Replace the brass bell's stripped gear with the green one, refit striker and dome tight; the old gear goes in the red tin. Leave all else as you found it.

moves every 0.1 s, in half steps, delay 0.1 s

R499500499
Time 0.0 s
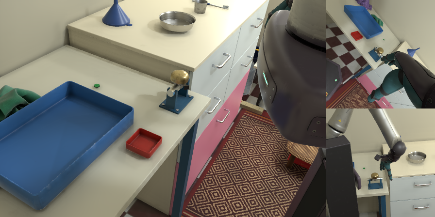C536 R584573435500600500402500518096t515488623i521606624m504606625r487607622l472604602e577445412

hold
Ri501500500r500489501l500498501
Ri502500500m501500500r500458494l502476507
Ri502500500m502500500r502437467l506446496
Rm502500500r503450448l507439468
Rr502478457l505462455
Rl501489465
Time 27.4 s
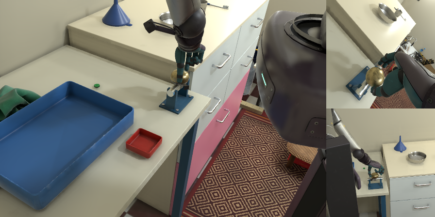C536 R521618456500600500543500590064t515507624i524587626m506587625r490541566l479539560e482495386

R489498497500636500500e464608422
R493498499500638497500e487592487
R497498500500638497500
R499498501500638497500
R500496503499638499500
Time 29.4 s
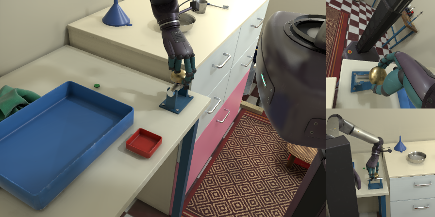C536 R519618456500600500550500414050t515515624i524580625m506580625r490541564l479539558e490516408

R503500497500470500500r500500497l501500497e484510473
R503500497500448500500t501521496i499490499m500489498r500500497
R503500497500414500500l501501498
R503500497500388500500r500500497l500500498e454502401
R501498499500370500500l500500498
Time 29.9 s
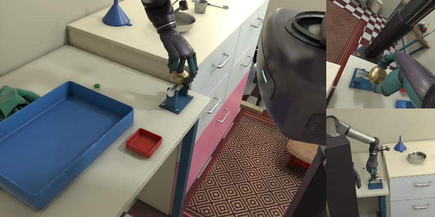C536 R519619456499600500588500452048t515515624i524578625m506579625r490540560l479539554e484517397

R501498499500362500500
R501500499501360499500r500501498l500501498e467484383
R501500499501360499500
R503500497501362499500
R504500499501366499500r500501498l500501499
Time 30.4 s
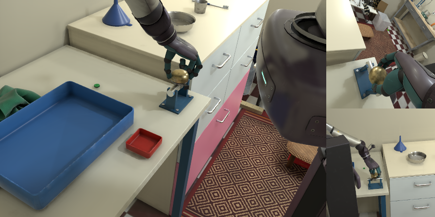C536 R519619456499600499587501549048t516515624i524578625m506579625r490541557l479540552e478511376

R506500500501366499500
R506500500501368499500
R506500500501366499500e582390667
R503498500501364501500t497522496m500492498r499501500e597426669
R500498500500360503500
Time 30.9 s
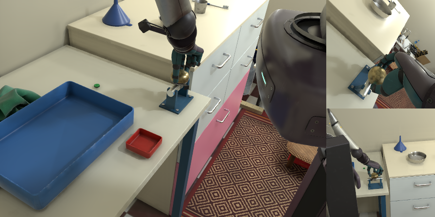C536 R520618456502600500516500599048t519513624i524577625m507577625r490542556l478541551e488490398

R499500499499360504500
R500500497499360504500e582508613
R503500497499362504500
R504500499497362503500e554530571
R504500499497362503500
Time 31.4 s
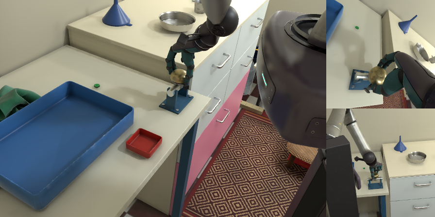C536 R519618456501600501418500557048t516514624i524577625m507578625r489543556l478541551e504490421

R504500499497360503500
R506500500499360501500e509550525
R506500500497360500500
R504500501499360499500
R504500501499360499500
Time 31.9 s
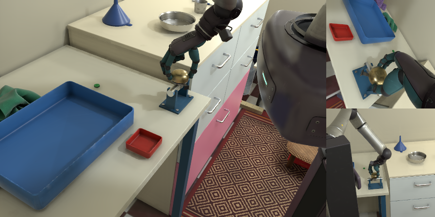C536 R519618456500600501409500458048t515514624i524578625m506578625r489543556l478541551e506500426

R504500501500362500500
R504500501500362500500
R503500500499360499500
R501500501499360499500
R500500500499360499500
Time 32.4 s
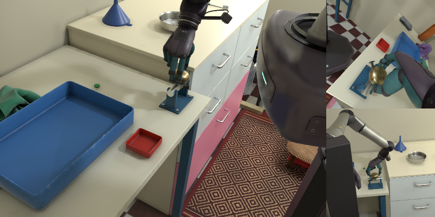C536 R519618456500600500478500402048t514515624i524578625m506579625r489543556l478541551e499510421

R500500500500360500500
R500500500501360499500
R501500499501360499500
R501500499501360499500
R501500499499360499500
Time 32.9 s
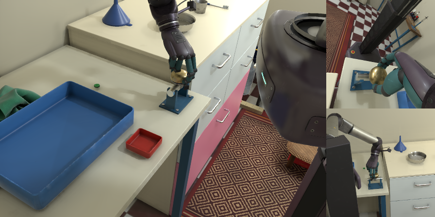C536 R519618456499600500579501439048t514515624i524578625m506579625r489543556l478541551e487514403

R501500499499360499500
R501500499501360499500
R500500497501360499500e466486378
R503500497501360499500
R503500497501360499500
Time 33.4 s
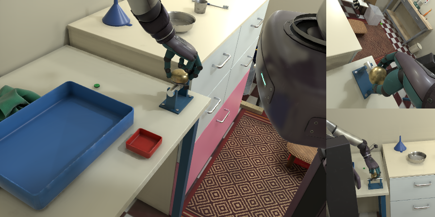C536 R519618456499600499596501527048t514515624i524578625m506579625r489543556l478541551e478511379

R504500499500362500500
R504502499501364499500
R504500499501382499500e555398620
R503500497503402500500
R503496500501436501500e563436610
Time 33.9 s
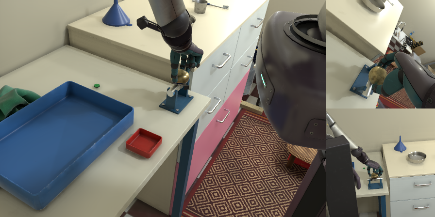C536 R519618456501600499532500595048t515515624i524578625m507578625r489543556l478541551e485492392

R501492499501466501500e545460568
R503486500e527472532
R504480499e516476510
R503474500e510474499
R500470500t503521496e507472490
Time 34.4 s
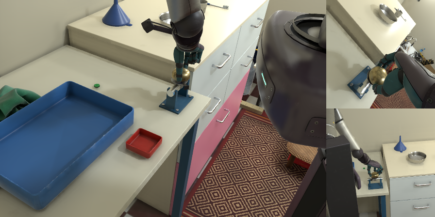C536 R520616456501600500523500597048t513515624i524578625m507579625r489543556l478541551e491485400

R500466500e507468487
R501466499e508470489
R501474499e507476493
Re504488496
hold
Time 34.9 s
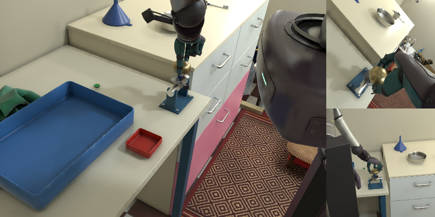C536 R519610456500600500523500597048t515515624i524578625m507579625r489543556l478541551e493479398

R503498500
hold
hold
R499498499500516500500
R493500499500536500500
R486500497500564500500
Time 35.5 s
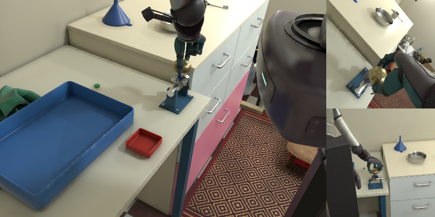C536 R519610456501600500531500595048t515515624i524578625m506579625r489543556l478541551e490481394

R476500496500582500500e410634326
R467496496501598501500e427660332
R465494496503608500500e457652381
R467494496501618499500
R469498497501624499500
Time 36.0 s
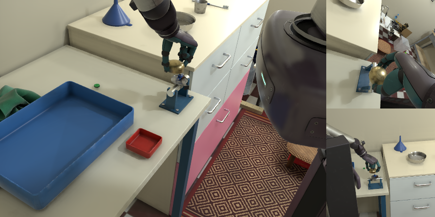C536 R513610455499600500585501552048t515515624i524578625m506579625r489543556l478541551e477509366

R472498497499630499500
R472498497499634499500
R470498496499636499500
R469498497499634499500
R469498497497634500500e536490629
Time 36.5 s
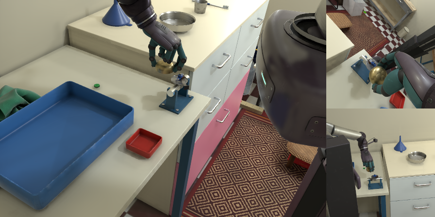C536 R506610454500600501591501458048t515515624i524578625m506579625r489543556l478541551e479518384

R470498499499634501500t503521497i498491499m500491499e543480622
R470496499499636501500
R469496497499636501500
R469496497499636501500
R467496496500634503500
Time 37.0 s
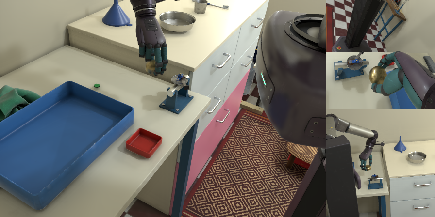C536 R498610453501600501515501401048t516516624i523579625m506580626r489543556l478541551e488513405

R469498497500636503500
R467498496500636503500
R469498497500636503500t500520496i499490499m500490498
R467496496500636503500
R469496494500636503500
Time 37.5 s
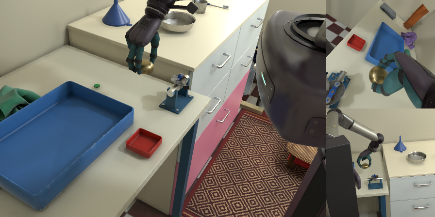C536 R490610452500600500419500442048t516516624i523579625m506580626r489543556l478541551e490503408

R469498494500636500500e489442460
R470502496500636500500e483446446
R470510496500634500500e479454436
R476536493500620500500e476484442
R484576493501594499500
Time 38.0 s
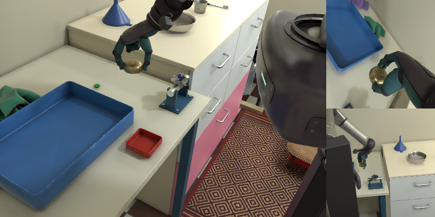C536 R483612452500600499403500525048t516516624i523579625m506580626r489543556l478541551e487493398

R491608494501562499500
R499622499501534499500
R503614500
R506594500e497588511
R504568499
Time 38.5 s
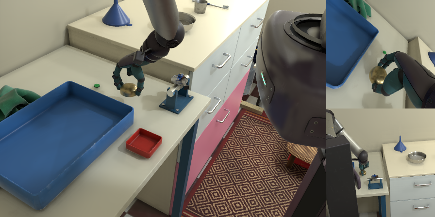C536 R482635451500600499414501551048t516516624i523579625m506580626r489543556l478541551e484510398

R503544497
R501526499
hold
hold
Rt499520496
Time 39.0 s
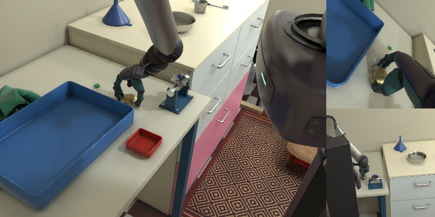C536 R482641451500600500414500551048t516516624i523579625m506580626r489543556l478541551e484516398

hold
hold
Rt501510499i499495499m500495499
Rt501500500i500501500m500499500
Rt501498500i500502500m500502500
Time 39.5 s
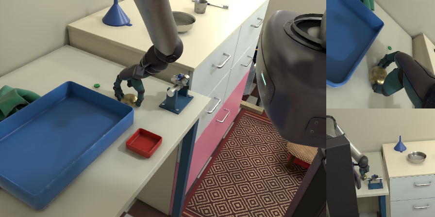C536 R482641451500600500414500551050t514515624i523580625m506580626r489543556l478541551e484516398

Rt501496500i500504500m500504500
Rt500491500i500509500m500509500r500499502l500499502
Rt500492500i500507500m500509500r500499504l500499504
Rt500495500i500503500m500507500l500499503
Rt500499500m500504499r500499506l501499505
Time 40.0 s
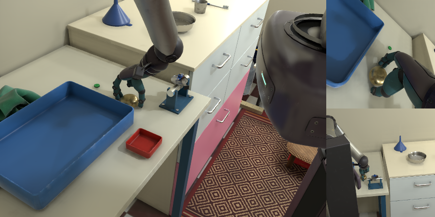C536 R482641451500600500414500551068t515506624i524588625m506590626r490542560l478540555e484516398

hold
Rt500501500m500498500r500499505l501499504
Rm500496500r500500502
hold
R501490499m500498500r500500501
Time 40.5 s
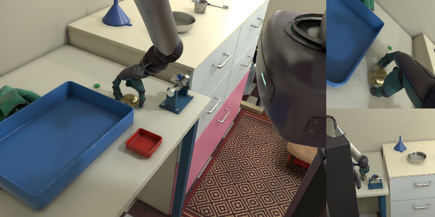C536 R482641451500600500414500551066t515506624i523588625m506588625r490541565l479539559e484516398

R501474499
R501462499
R501454499
R503462500
hold
